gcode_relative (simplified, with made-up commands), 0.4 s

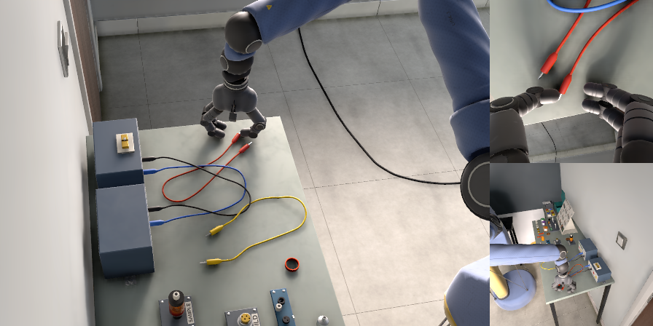R 368 -810 3, -1 0 -100, 85 -53 -1, 37, tips 0 -31 158, 15 29 160, -15 29 160. Base. Camera 882 181 1248, -31 -55 -77, -90 42 6

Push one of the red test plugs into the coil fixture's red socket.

G91 G1 X24.6 Y-25.3 Z0.6 A0.0 B0.0 C0.0 S37.5
